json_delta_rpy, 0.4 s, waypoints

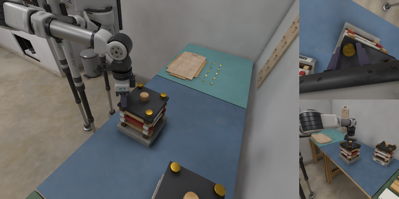R 610 -123 193, 0 0 -100, -83 56 0, 34. Base. Camera 985 -347 613, -52 51 -69, 66 75 6

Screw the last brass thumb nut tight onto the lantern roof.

{"arm": {"position": {"x": -0.4, "y": -0.7, "z": 0.9}, "rotation": {"roll": 0.0, "pitch": 0.0, "yaw": 22.2}}, "base": {"forward": 0.3, "left": -0.3, "turn_left": 0.0}}
